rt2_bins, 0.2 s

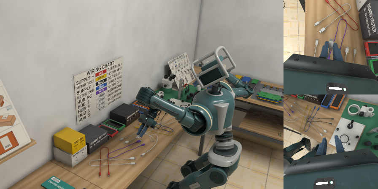R 292 -390 259, 54 39 -74, 59 -81 -1, 26. L 384 256 111, 15 66 -74, 97 -24 -1, 16. Base. Camera -373 1526 1087, 46 -78 -43, -85 -53 4

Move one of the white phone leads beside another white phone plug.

0 128 128 128 128 128 128 195 127 130 125 128 128 130 255 128 128 128
